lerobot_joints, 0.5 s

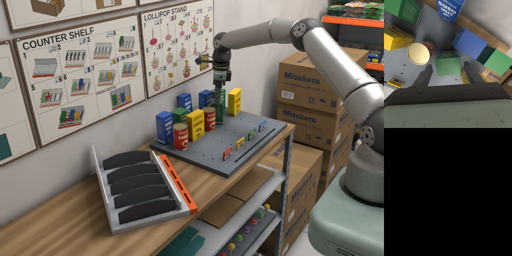R joints 37 60 34 55 -27 68 -43, 696 -244 128, 9 5 -99, 56 -83 0, 72. Torso joints 579. Base. Camera -77 885 688, 56 -69 -45, -79 -61 -3
{"j1.pos": 36.7, "j2.pos": 60.3, "j3.pos": 34.1, "j4.pos": 55.1, "j5.pos": -26.7, "j6.pos": 67.6, "j7.pos": -43.5, "grip.pos": 66, "t1.pos": 578.8, "forward.pos": 0.0, "left.pos": 0.0, "turn_left.pos": 0.0}

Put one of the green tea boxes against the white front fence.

{"j1.pos": 37.0, "j2.pos": 62.1, "j3.pos": 34.3, "j4.pos": 56.3, "j5.pos": -28.0, "j6.pos": 65.1, "j7.pos": -42.9, "grip.pos": 66, "t1.pos": 578.0, "forward.pos": 0.1, "left.pos": 0.0, "turn_left.pos": 0.0}
